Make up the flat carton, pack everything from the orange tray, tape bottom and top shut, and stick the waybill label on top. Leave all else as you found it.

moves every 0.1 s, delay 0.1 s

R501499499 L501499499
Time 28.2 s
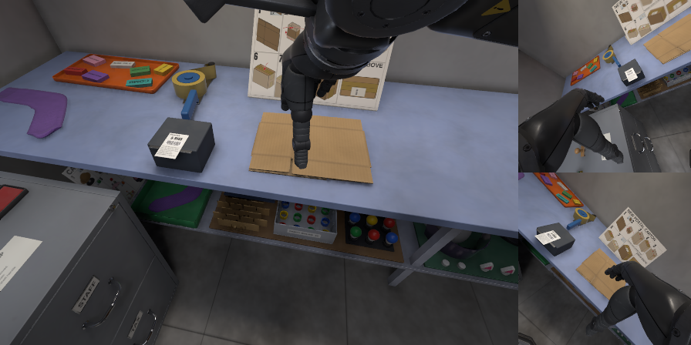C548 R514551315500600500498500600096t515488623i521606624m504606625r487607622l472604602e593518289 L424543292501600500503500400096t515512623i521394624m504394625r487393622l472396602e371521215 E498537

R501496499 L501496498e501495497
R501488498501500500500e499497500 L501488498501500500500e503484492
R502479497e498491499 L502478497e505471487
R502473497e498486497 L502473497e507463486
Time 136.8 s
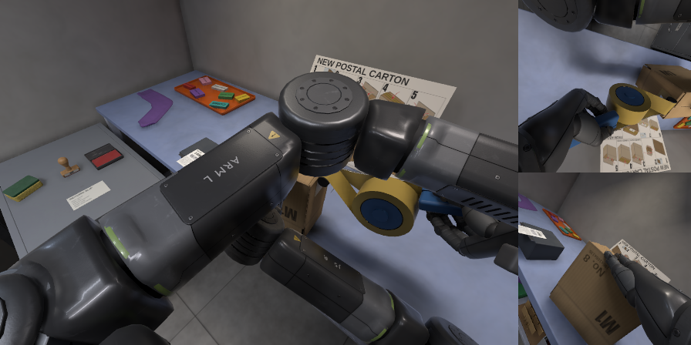C543 R502605345510588546518453586029t555604574i527643597m504653602r482645597l459625583e557602263 L574579315484520597489402519016t513469624i523438625m504439625r488448620l473444608e517539314 E535540

L495463507493496483500t499460480i497527488e475465513
Rr500495505 L493459509492496480500e468459514
L491460510491495480500e463461514
Ri498493508 L489462511491496480500t501460480i499528487e462474517
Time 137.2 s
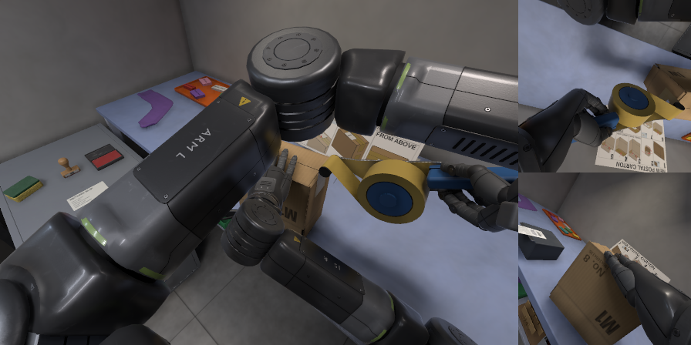C543 R503606345510588546518453586029t555604574i527643597m504653602r482645597l459625583e558603263 L572567318486533593466410527016t512469624i520438625m504439625r488448620l473444608e505525319 E535540

L487464512491497480500e461485520
L485466513491497481500e460492521
Rm498492509 L483469513491497481500t502459480i498526488e459498521
Ri499493507 L481471513491498482500e457501520
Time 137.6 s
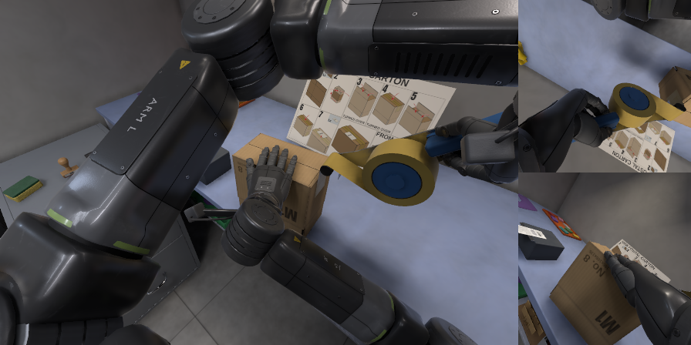C543 R503606345510588547518452586029t555604574i526644597m504653602r482645597l459625583e558603263 L567554323493549587441427536016t512469624i522438625m504439625r488447620l473444608e490521328 E535540

Ri499493507 L479472514491498482500e455504519
Rm498491509 L477474515491499482500e456511519
Rm498490509 L476478516491499483500t503459480i498527488e457517518
Ri499493507 L475481517491499484500
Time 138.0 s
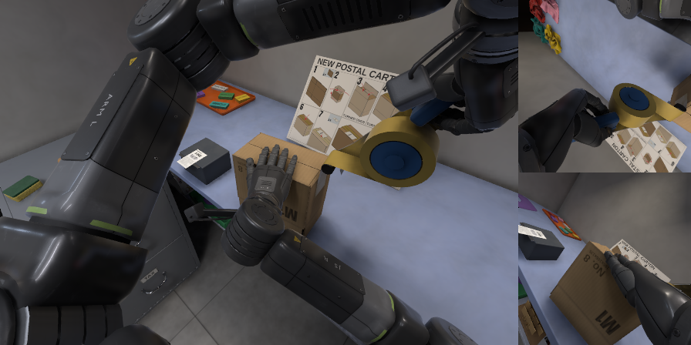C543 R503606345510588547518452586029t555604574i526643597m504653602r482645597l459625583e558602263 L558544328506560580424451543016t512469624i521438625m504439625r488447620l473444608e472525335 E535540

Rm499492508 L474484517491499484500
L473487517492499484500t505458479i496524489
L472490518492500485500
Rr501495506 L477493515493500488500
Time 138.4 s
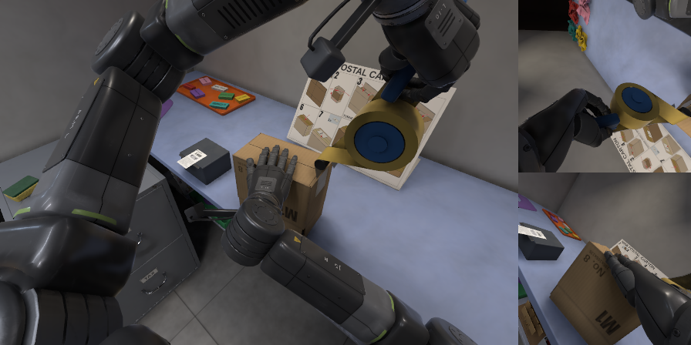C543 R503606345510588547518452586029t555604574i526644597m504653602r482645597l459625583e558603263 L548538335520567572415475547016t511470625i524440625m504439625r488447620l473444608e454533339 E535540

L487496508
Rt500499500r501495506 Lt507458479i495522490
hold
Rt499500500r501496505 L502499500499500500500
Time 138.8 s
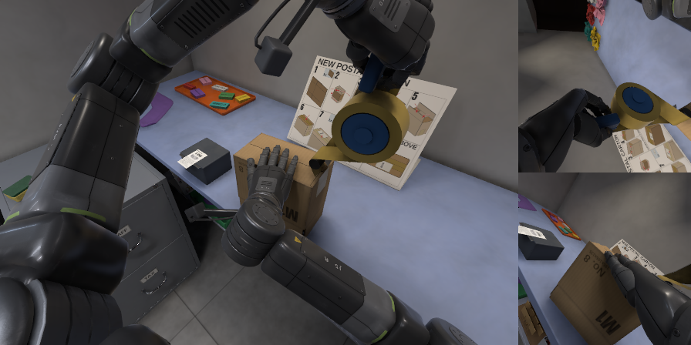C543 R503606345510588547518452586030t555604574i527644597m504653602r482645597l459625583e559603263 L543537338525568569414484548016t512470625i525440625m504439625r488447620l473444608e449536340 E535540

Rt503499500
Rt502499500 Lt508457478i494522489r500504498
Rt500500501i499492508r500495505
L502498499i496524489m500512495
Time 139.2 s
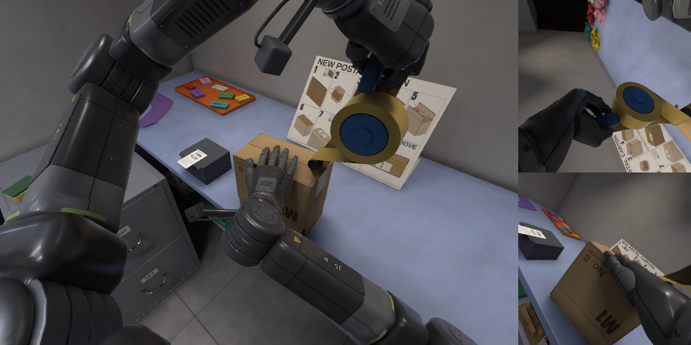C543 R503606345510588546518452586030t557603574i527644596m504654602r483645597l459625583e558603263 L543537338526569568414485548016t513469624i521438625m504438626r487448620l473444608e449536340 E535540

Rt498500501r500496504 Lt507459479i499527487r501502499
Rt495501501r500496504 Le508511504
Rr500495505 Le516523506
Rm499491509 Le521526506
